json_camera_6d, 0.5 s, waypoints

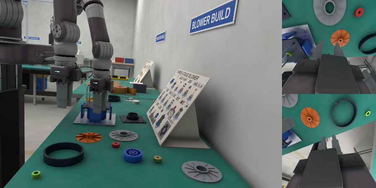R -249 30 697, -10 98 20, -15 18 -97, 22. L -162 57 839, -9 98 19, -24 16 -96, 40. Base. Camera 326, 9 -98 -18
{"right": {"position": [-0.249, 0.030, 0.697], "rotation": [0.985, 0.123, -0.124, -0.146, 0.183, -0.972], "gripper": 0.022}, "left": {"position": [-0.162, 0.057, 0.839], "rotation": [0.966, 0.131, -0.223, -0.242, 0.163, -0.956], "gripper": 0.040}, "base": [0.000, 0.000, 0.000]}

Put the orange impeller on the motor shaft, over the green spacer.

{"right": {"position": [-0.269, 0.074, 0.597], "rotation": [0.969, 0.135, -0.207, -0.227, 0.156, -0.961], "gripper": 0.022}, "left": {"position": [-0.186, 0.077, 0.783], "rotation": [0.957, 0.138, -0.254, -0.274, 0.151, -0.950], "gripper": 0.040}, "base": [0.000, 0.000, 0.000]}
